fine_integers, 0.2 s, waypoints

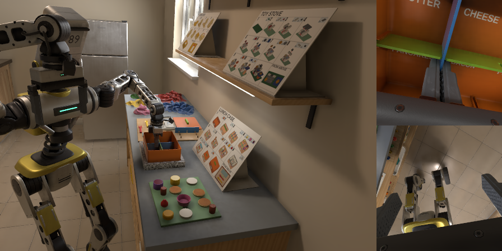R 421 -198 452, 0 0 -100, 0 -100 0, 110. L 192 443 54, 0 0 -100, 77 -64 0, 2. Base. Camera 1041 -544 697, -51 78 -37, 82 57 7
42120,-19833,45236,-31399,11,-5,11000,19240,44267,5395,-28438,-13322,0,210,0,0,0

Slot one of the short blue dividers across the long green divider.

42164,-19768,45261,-31403,11,0,11000,19249,44292,5108,-28447,-13327,-12,1410,-3,-1,0
